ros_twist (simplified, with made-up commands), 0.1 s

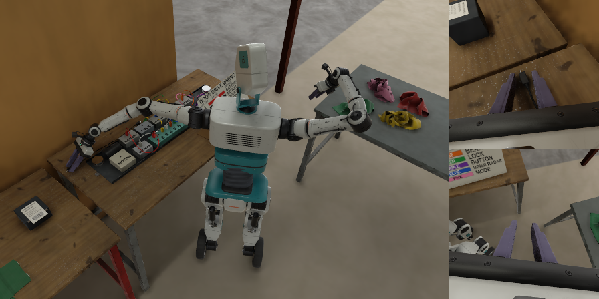R 369 -354 337, 41 29 -87, 57 -82 -1, 31. L -95 917 13, -49 51 -71, 72 70 0, 35. Base. Camera -1241 -21 1496, 69 6 -72, 13 -99 5

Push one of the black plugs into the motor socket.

right_twist: {linear: {x: 0.000, y: 0.000, z: 0.000}, angular: {x: 0.00, y: 0.00, z: 0.00}}
right_gripper: {position: 0.031}
left_twist: {linear: {x: 0.000, y: 0.000, z: 0.000}, angular: {x: 0.00, y: 0.00, z: 0.00}}
left_gripper: {position: 0.001}
cmd_vel: {linear: {x: 0.000, y: 0.000}, angular: {z: 0.00}}
